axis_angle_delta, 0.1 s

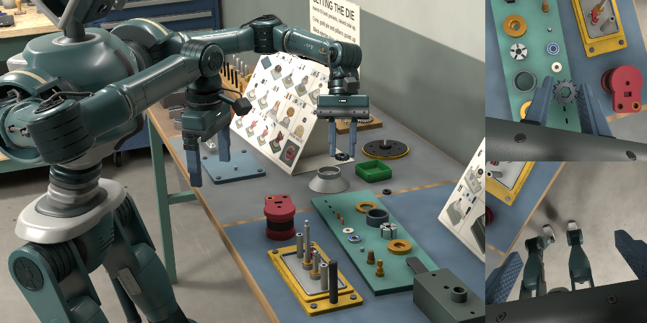R 392 -139 263, 0 0 -100, 0 -100 0, 110. L 546 181 184, 11 -46 -88, -97 -23 0, 29. Base. Camera 1013 -1317 832, -39 83 -39, 91 40 -6

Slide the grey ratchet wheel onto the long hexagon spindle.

right position: 0.0 0.0 0.0
left position: -0.1 -4.8 -0.3; rotation: 0.00 0.00 -1.00 9.0; gripper: 0.0
